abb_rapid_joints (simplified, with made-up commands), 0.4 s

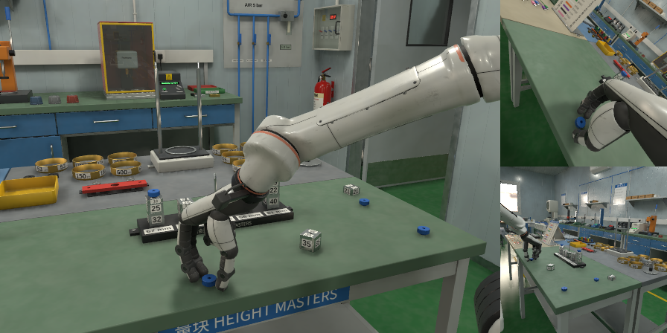R joints -45 -10 126 -28 35 21, 417 343 802, -1 0 -100, 87 49 -1, 38, tips 22 37 177, 34 96 178, 9 96 178, -14 57 94, -30 56 84. Torso joints 267. Base. Camera -243 532 1219, 89 -36 -29, -38 -93 1
MoveAbsJ [-45.5,-9.8,126.2,-27.8,34.5,21.0], v10, fine, tool0;
g_MoveTo 37.7;
Set_thumb [21.5,36.8,177.0];
Set_index [33.6,95.7,178.4];
Set_middle [8.8,96.0,178.2];
Set_ring [-14.2,57.3,93.6];
Set_little [-30.2,55.6,84.2];
Set_torso [266.7];
Set_base [0.0,0.0,0.0];

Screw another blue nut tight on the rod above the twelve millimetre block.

MoveAbsJ [-45.3,-9.7,126.2,-27.7,34.4,20.9], v10, fine, tool0;
g_MoveTo 22.9;
Set_thumb [21.6,42.2,176.0];
Set_index [33.7,91.5,177.5];
Set_middle [8.8,92.7,177.2];
Set_ring [-14.3,57.3,93.4];
Set_little [-30.1,55.8,83.5];
Set_base [0.0,-0.1,0.0];
